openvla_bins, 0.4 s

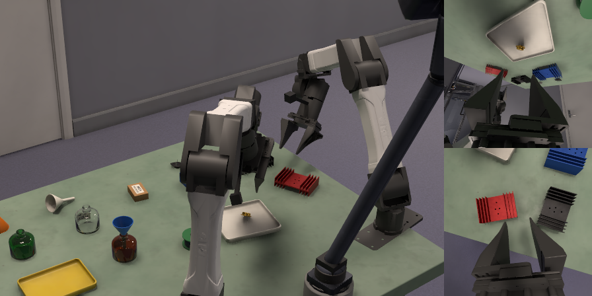R 177 -1 1892, -35 94 -3, -86 -31 39, 44. L 51 86 1647, 14 50 86, -95 -17 25, 54. Camera 1005, 2 -87 -50

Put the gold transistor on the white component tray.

131 105 141 144 126 134 151 127 128 122 124 128 129 185
